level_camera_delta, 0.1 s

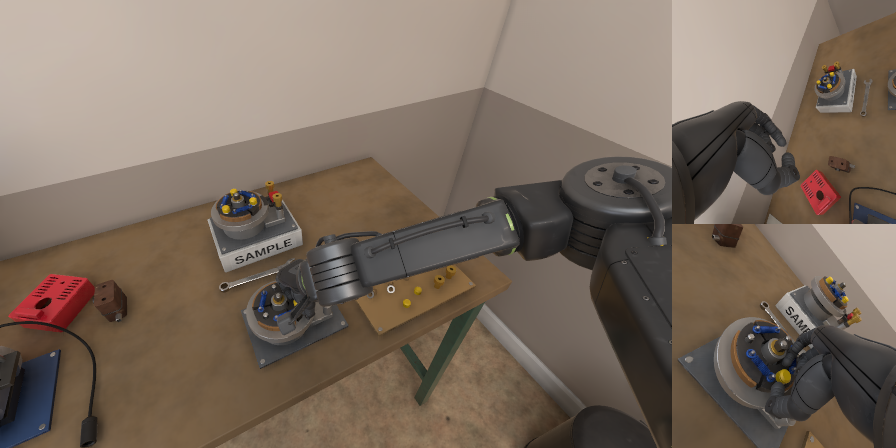R -66 473 303, 0 100 0, -63 0 78, 13, tips 14 21 91, 16 56 91, 6 36 57, -8 35 50, -18 34 45. L -441 177 270, 0 100 0, -28 0 -96, 4, tips 15 -27 91, 15 -51 91, 6 -36 63, -8 -34 55, -18 -33 50. Base. Camera 543, 0 68 73, 100 0 0

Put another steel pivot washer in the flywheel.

R500500501500500500501t500501500i498502500m500501504r500499504l501499503 L500500500500500500501t500500500i500500500m500500500r500500500l500500500 B500500500
